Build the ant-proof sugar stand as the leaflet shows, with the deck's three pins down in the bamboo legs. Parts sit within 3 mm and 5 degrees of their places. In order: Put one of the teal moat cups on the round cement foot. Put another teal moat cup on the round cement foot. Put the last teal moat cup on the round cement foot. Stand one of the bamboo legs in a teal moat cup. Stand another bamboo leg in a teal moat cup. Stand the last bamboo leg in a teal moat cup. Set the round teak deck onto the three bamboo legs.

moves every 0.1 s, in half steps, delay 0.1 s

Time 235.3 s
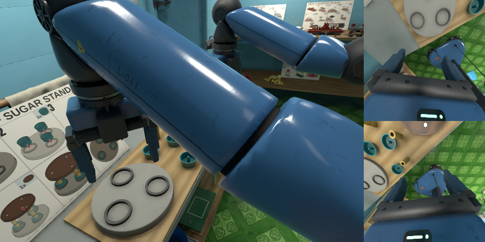C531 R529569400498600501584502554094e593534355 L473560318497600503592502539094e534527269

hold
B502497500
B506488499
B512476497
R500504508 B517465496
B521456496
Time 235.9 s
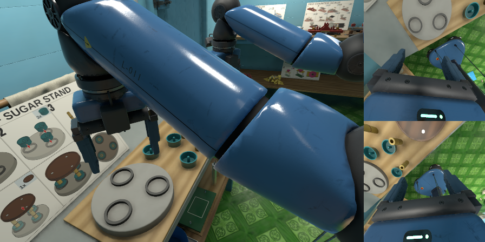C531 R530568407498600501584501553094e593534361 L473560325497600504592501538094e534527275

B524449495
B526446494
B526446495
B525449495
B523454495
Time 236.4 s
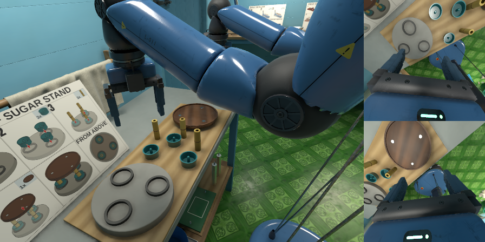C531 R531569446498600500586502552094e593534399 L473560365497600503593502536094e533527314

B519462496
B514471497
B509481498
hold
hold
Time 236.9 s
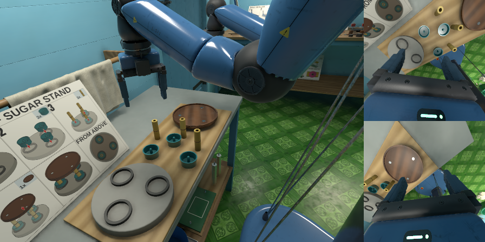C531 R532570463498600500586502551094e594534414 L473560382497600502593502535094e532527330

hold
hold
hold
hold
hold
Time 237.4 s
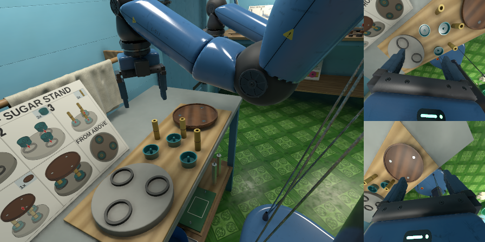C531 R532569461498600501586502551094e594534414 L473560381497600503593502536094e532527330

hold
hold
hold
L497510503502498501476
L495526511505496503500
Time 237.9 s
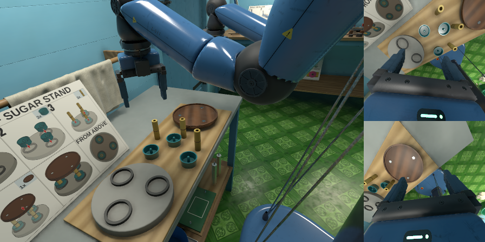C531 R532569461498600501586501551094e594534414 L472561381497600504593501536094e532527330

L492554516509492506500
L487578519514488508500
L485592519520484509500
L487598517522482512500
L487598519522482510500
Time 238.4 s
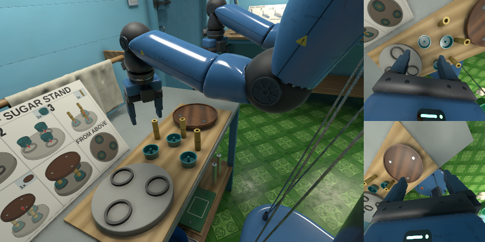C531 R532569462498600501586502551094e594534414 L469580386490598515589502546070e536530327

L487596519522484510500
L490584516518488509500
L493568511513490505500
L497542505
L499520502
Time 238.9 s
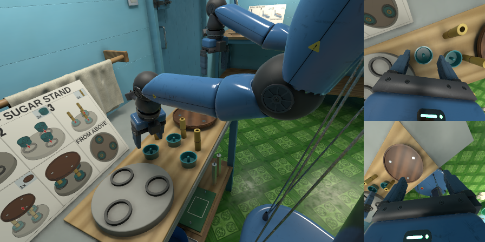C531 R532569462498600501586502551094e594534414 L467603390481594528582500557070e539531324

L500508500
hold
L500500500502500501500
hold
hold
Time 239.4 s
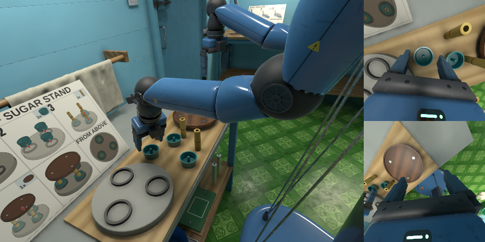C531 R532569462498600501586502551094e594534414 L467605390480594529582500557070e539531324

L501508498
L501520498
L500530500
L499536502
L500528500
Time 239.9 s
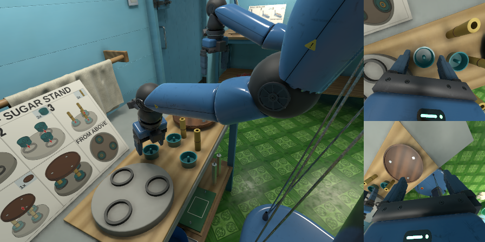C531 R532569461498600501586502551094e594534414 L467610390480594529582500557070e538531325

L500514500
hold
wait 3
L500500500500500500480
hold
hold
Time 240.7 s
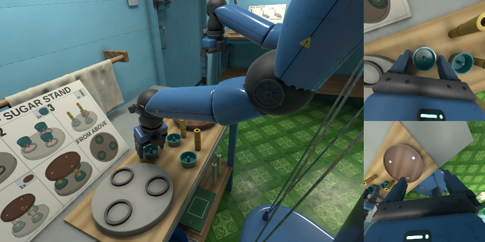C531 R532569462498600501586502551094e594534414 L466613390480594529582500557070e536530326

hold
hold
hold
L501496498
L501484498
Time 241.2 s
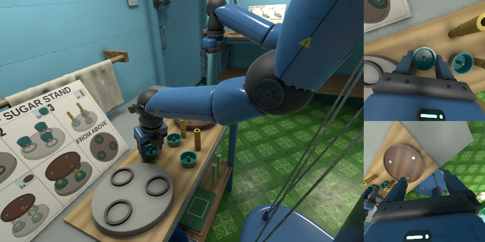C531 R532569462498600501586502551094e594534414 L466613390480594529582500557057e536530326

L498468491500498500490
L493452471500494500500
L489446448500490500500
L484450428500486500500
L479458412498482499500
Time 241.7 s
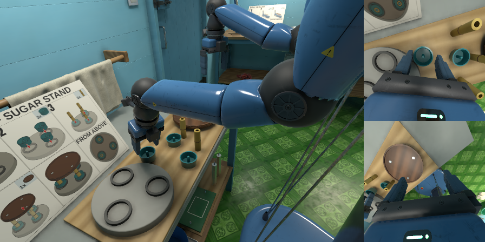C531 R532569462498600501586502551094e594534414 L464600379478594528578500563054e542533318

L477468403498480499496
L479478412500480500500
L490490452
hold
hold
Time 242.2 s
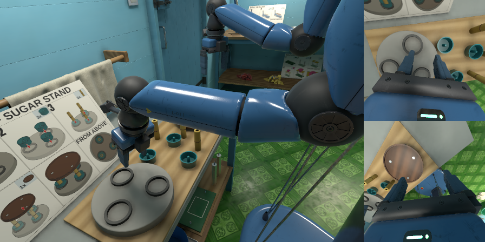C531 R532569461498600501586502551094e594534414 L461595362475594525570499572050e547535312

L500500500500500500500
L500498500500500500520
L501492504500504500500
L503488513500510500500
L506492526500518500500
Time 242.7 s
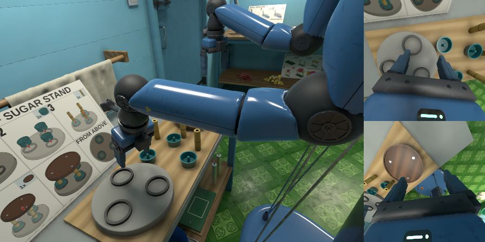C531 R532569461498600501586502551094e594534414 L461594363476594525571499570070e547535313

L509500537498526499500
L510506542498532499500
L510510542500534500500
L510514542500532500500
L508516541500532500500
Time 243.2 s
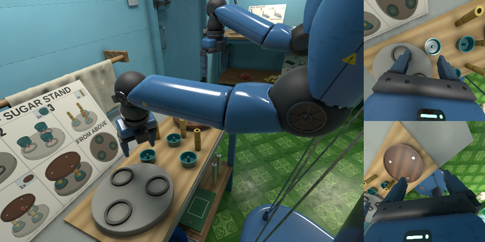C531 R532569462498600501586502551094e594534414 L463596374484594530588500548070e542533316

L509518537500532500500
L509520535500530500500
L508524527500522500500
L504526517500512500500
L502520509
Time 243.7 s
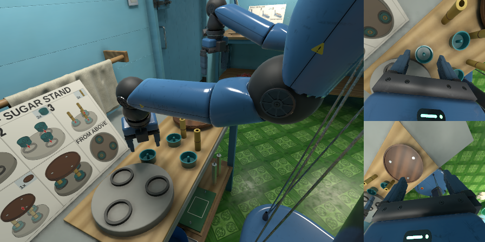C531 R532569462498600501586502551094e594534414 L465602383492594533597500524070e536531321

L501514502500502500500
hold
hold
L501500498
hold
L500502500
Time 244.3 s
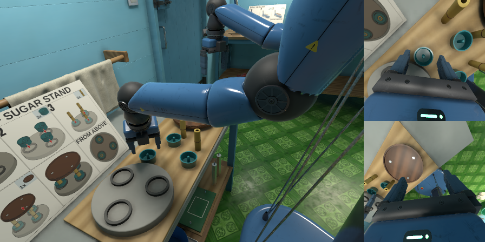C531 R532569462498600501586502551094e594534414 L465604384492594533597500523070e535530322

L500510500
L502520501
L500530500
L500536500
L500526500
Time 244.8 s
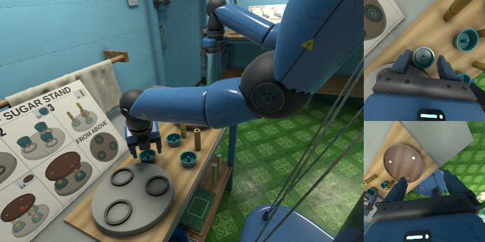C531 R532569462498600501586502551094e594534414 L465610384492594533597500523070e534530323

L501514498
L500504500502500501500
hold
L501500498
hold
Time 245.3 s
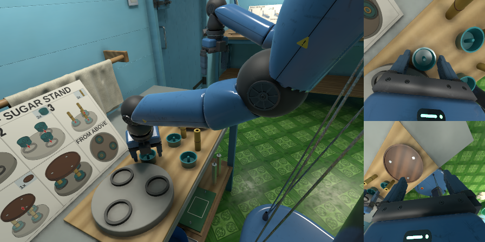C531 R532569461498600501586502551094e594534414 L465613384492594534597500523070e533529324

L500500500500500500477
hold
hold
hold
hold
hold
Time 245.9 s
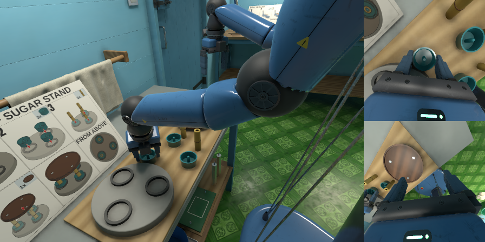C531 R532569462498600501586502551094e594534414 L465613384492594534597500523056e533529324

L500496500
L500484500500498500500
L501466498500496500500
L498438491500492500500
L496416483500484500500
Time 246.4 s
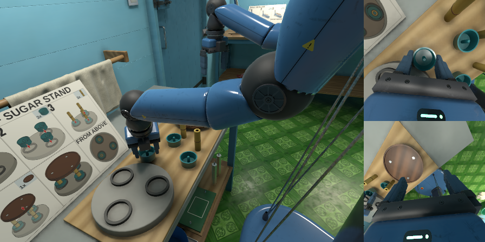C531 R532569462498600501586502551094e594534414 L465605383491594533597500526055e536531322

L493410469500478500500
L489416454500474500500
L484434436501470498500
L481454423499466498500
L479474414498466499500
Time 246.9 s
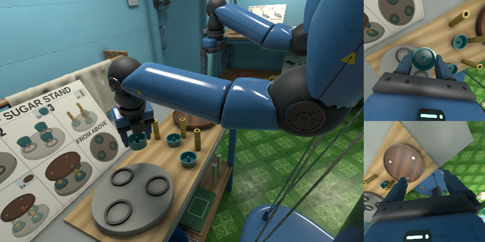C531 R532569462498600501586502551094e594534414 L462586371484594531588500547055e542533316

L479492412500466500500
L481506413500464500500
L481514414500464500500
L482526417498464499500
L483534421498466501500
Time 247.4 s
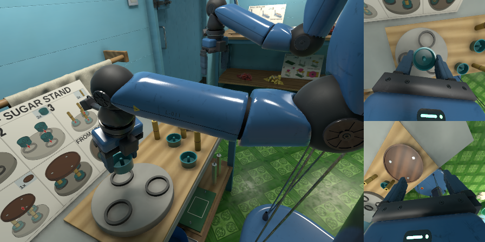C531 R532569461498600501586502551094e594534414 L456587344475594523565499576055e548535309

L483542430499468502500
L486548441500472500500
L494552461498482499500
L498552483
L499538496499498502500
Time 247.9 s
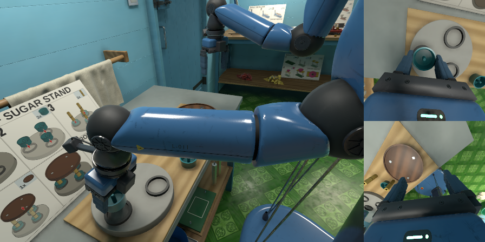C531 R532569461498600501586502551094e594534414 L454600331471594516548500588055e549535307

L500518500
L500506500
hold
hold
hold
L502502501
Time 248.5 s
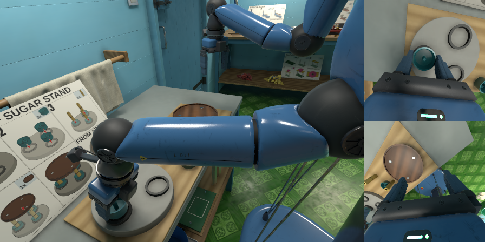C531 R532569461498600501586502551094e594534414 L453604331470594516547500588055e549535307

L502504501
L501506498
L501508498
L500510500
L500510500
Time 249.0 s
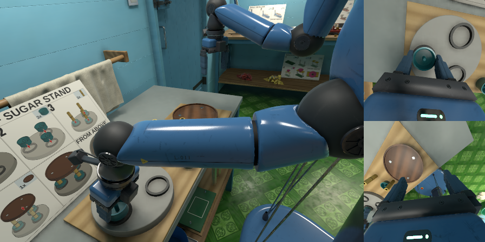C531 R532569462498600501586502551094e594534414 L454606331470594516547500588055e549535307

L500510500
L500506500
hold
hold
L500502500500500500515
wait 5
